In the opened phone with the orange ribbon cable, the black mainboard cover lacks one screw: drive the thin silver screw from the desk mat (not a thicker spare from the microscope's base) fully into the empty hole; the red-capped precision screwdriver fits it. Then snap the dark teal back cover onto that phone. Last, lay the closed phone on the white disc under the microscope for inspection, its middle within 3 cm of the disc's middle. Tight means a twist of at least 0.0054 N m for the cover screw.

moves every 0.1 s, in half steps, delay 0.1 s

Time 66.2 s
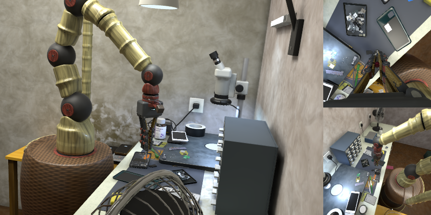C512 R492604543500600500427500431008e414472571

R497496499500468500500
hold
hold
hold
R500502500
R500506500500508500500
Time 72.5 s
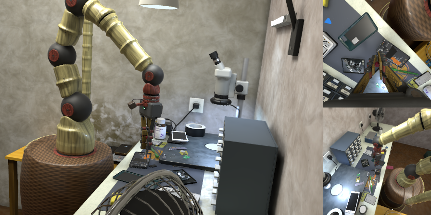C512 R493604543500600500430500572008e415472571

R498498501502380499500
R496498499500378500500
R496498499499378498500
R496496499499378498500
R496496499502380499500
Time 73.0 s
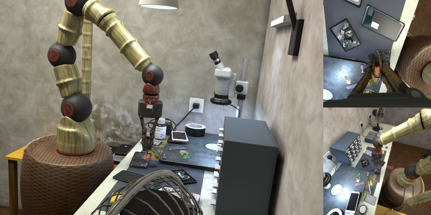C512 R493604543500600500403500476008e414472571

R497498499500380500500
R497498499500388500500
R497498499500426500500
R496496501500468500500
hold
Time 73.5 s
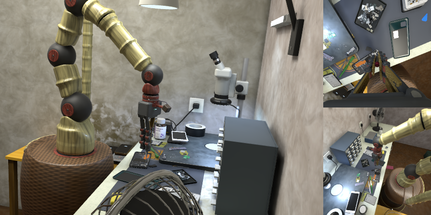C512 R492604543500600500445500417008e414472571

hold
R499498498
R499500498
R497504499
R497504499500524500500
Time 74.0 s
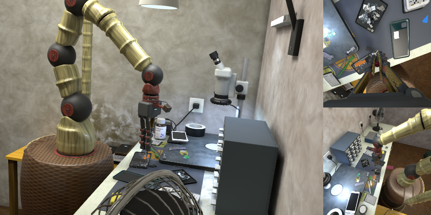C512 R492604543500600500445500416008e414472571

R497502499500568500500
R500500500500604500500
R500500500500618500500
R500498500500620500500
R499498498500622500500
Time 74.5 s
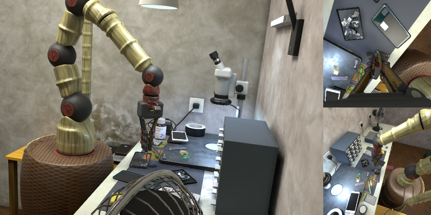C512 R493605543500600500402500482008e415472570

R499500498500622500500
R499500498500620500500
R497498499500620500500
R497498499500620500500
R497500499500622500500
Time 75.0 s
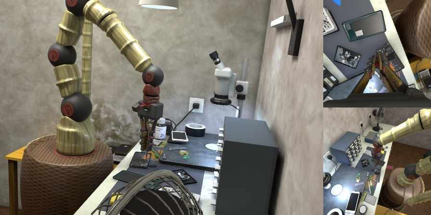C512 R493605543500600500435500576008e415472570

R499500498500622500500
R497498499500620500500
R497498499500620500500
R497498497500620500500
R497498497500622500500
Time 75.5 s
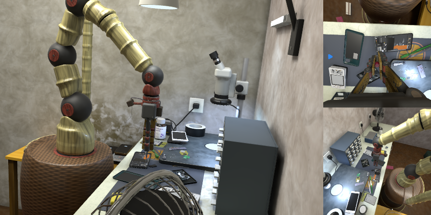C512 R493605543500600500532500595008e415472570

R497498499500622500500
R497498499500620500500
R496498499500620500500
R496498499500620500500
R496498499500622500500
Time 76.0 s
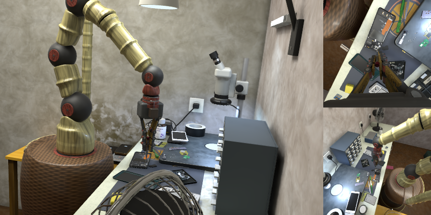C512 R492605543500600500598500520008e415472570

R496498501500620500500
R496498501500620500500
R498498501498620501500
R498498501500622500500
R498498501500622500500
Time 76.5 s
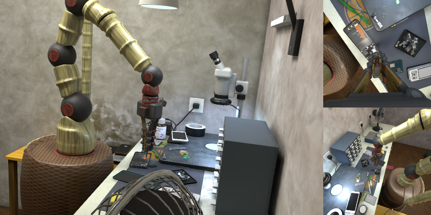C512 R492605543500600500567500425008e415472571

R498498501500622500500
R498498501500620500500
R498498501500596500500
R498498501500552500500
hold
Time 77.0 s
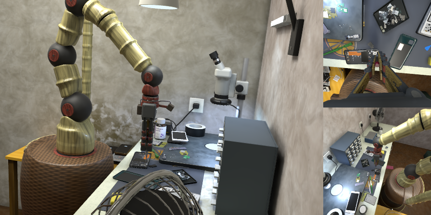C512 R492605543500600500488500401008e415472571

hold
hold
R497494499
R497490499500492500500
R497490499500456500500
R497494499500416500500
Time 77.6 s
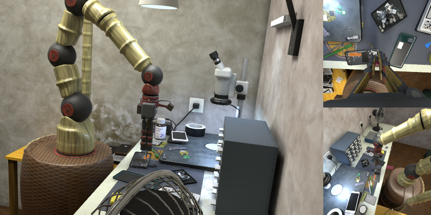C512 R492604543500600500498500400008e414472571

R499498498500392500500
R499498496502388499500
R499498496502386499500
R499496498502386499500
R499496498499386498500
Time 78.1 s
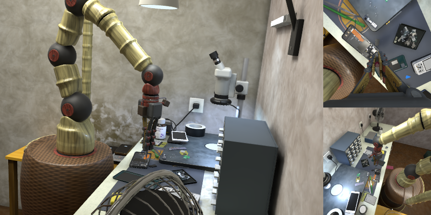C512 R492604543500600500581500441008e415472571

R499496498499386498500
R497498499500386500500
R497498499500388500500
R499498498502388499500
R499496498502386499500
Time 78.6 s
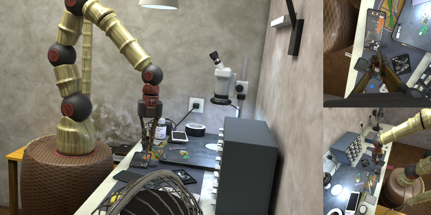C512 R493604543500600500594500533008e414472571

R500496500500386500500
R500498500500386500500
R500498500500386500500
R500498500500386500500
R498496501500386500500
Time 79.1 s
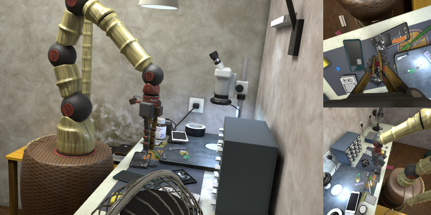C512 R493604543500600500524500597008e415472571

R498496501500386500500
R498498501502386499500
R498498501502394499500
R498498501500430500500
R497496499499470498500
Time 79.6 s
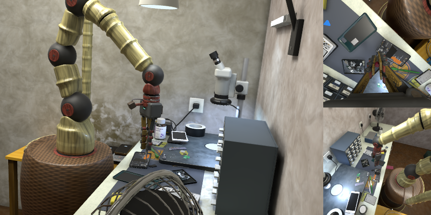C512 R493604543500600500441500581008e415472571

hold
hold
hold
R498504501
R498508501500506500500
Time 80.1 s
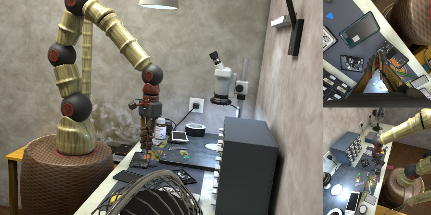C512 R493604543500600500439500579008e415472571

R497506499500542500500
R497500497500584500500
R497500497500610500500
R497500497500614500500
R497500499500614500500
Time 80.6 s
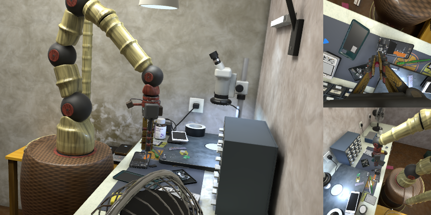C512 R493605543500600500500500600008e415472570

R497500499500616500500
R497500499500616500500
R496500499500616500500
R496500499500616500500
R496500499500616500500
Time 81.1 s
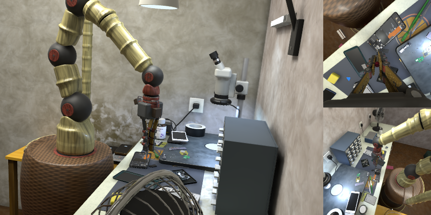C512 R493605543500600500583500555008e415472570

R496500499500614500500
R496500499500614500500
R496500499500616500500
R496500499500616500500
R496500499500616500500
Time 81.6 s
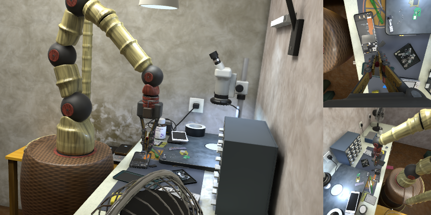C512 R492605543500600500592500462008e415472570

R496500501500616500500
R496500501500616500500
R496500501500614500500
R496500501500614500500
R496500501500608500500
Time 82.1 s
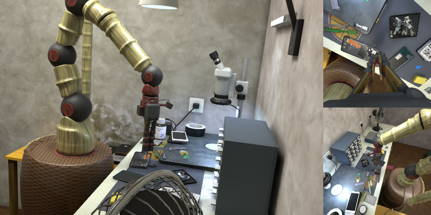C512 R492605543500600500520500402008e415472571

R496500501500572500500
R498500501500532500500
hold
R497500499
hold
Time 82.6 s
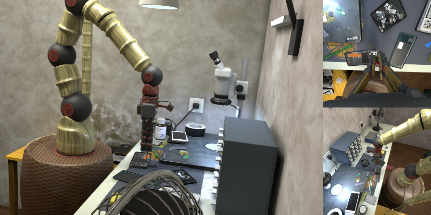C512 R492605543500600500488500401008e415472571

R496498499
R496492499
R496490499500478500500
R497492499500436500500
R499496498500402500500
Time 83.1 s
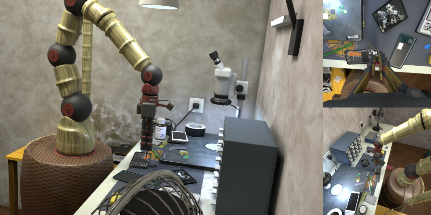C512 R492604543500600500506500400008e414472571

R499496498500388500500
R499496496500386500500
R497496497500386500500
R497498499502386499500
R499498498502386499500
